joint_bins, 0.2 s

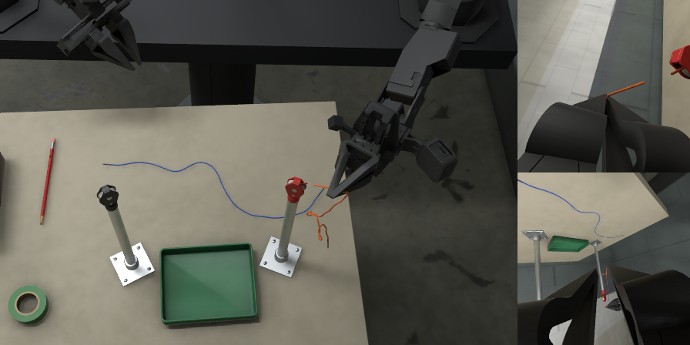R joints 51 -10 138 1 -10 -4, 327 -144 183, 56 68 -48, -79 61 -5, 14. L joints 25 23 83 158 22 -72, 645 161 352, 83 -55 9, 11 -1 -99, 0. Camera 1031 22 1178, -45 4 -89, 1 100 4

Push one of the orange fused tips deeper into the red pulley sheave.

128 128 128 128 128 128 53 128 128 128 128 128 128 0
